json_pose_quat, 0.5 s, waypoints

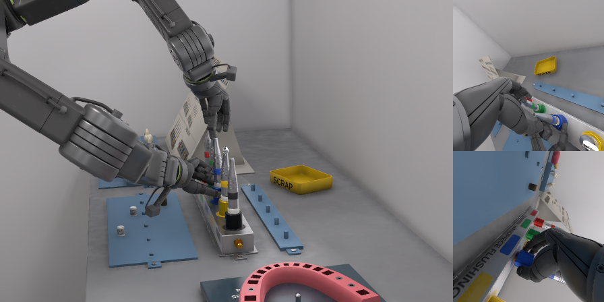R 535 8 57, 89 3 -46, -4 100 0, 26, tips 13 20 104, 21 59 105, 5 58 105, -8 35 47, -18 35 42. L 540 8 188, 0 0 -100, -48 -88 0, 47, tips 12 -9 105, 18 -69 105, 3 -69 105, -11 -70 102, -23 -71 91. Base. Camera 329 -1433 514, 15 96 -25, 99 -16 -3
{"right": {"position": [0.535, 0.008, 0.057], "rotation": [0.520, -0.016, 0.854, 0.010], "gripper": 0.026, "thumb": [0.013, 0.020, 0.104], "index": [0.021, 0.059, 0.105], "middle": [0.005, 0.058, 0.105], "ring": [-0.008, 0.035, 0.047], "little": [-0.018, 0.035, 0.042]}, "left": {"position": [0.540, 0.008, 0.188], "rotation": [0.002, -0.969, 0.248, 0.000], "gripper": 0.047, "thumb": [0.012, -0.009, 0.105], "index": [0.018, -0.069, 0.105], "middle": [0.003, -0.069, 0.105], "ring": [-0.011, -0.070, 0.102], "little": [-0.023, -0.071, 0.091]}, "base": [0.000, 0.000, 0.000]}

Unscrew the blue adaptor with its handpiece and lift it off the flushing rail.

{"right": {"position": [0.536, 0.006, 0.058], "rotation": [0.510, -0.160, 0.839, 0.100], "gripper": 0.011, "thumb": [0.013, 0.040, 0.098], "index": [0.018, 0.046, 0.102], "middle": [0.005, 0.047, 0.101], "ring": [-0.009, 0.036, 0.047]}, "left": {"position": [0.540, 0.007, 0.232], "rotation": [0.002, -0.902, 0.432, 0.001], "thumb": [0.012, -0.010, 0.105]}}
